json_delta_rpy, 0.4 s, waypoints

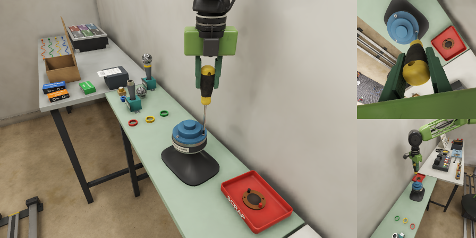R 995 -149 278, 0 1 -100, 36 -93 -1, 32. Base. Camera 504 -286 530, 75 33 -57, 39 -92 -2

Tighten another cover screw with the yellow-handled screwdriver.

{"arm": {"position": {"x": 0.5, "y": 0.7, "z": 4.8}, "rotation": {"roll": 0.0, "pitch": 0.0, "yaw": 30.7}, "grip": 0.00}}
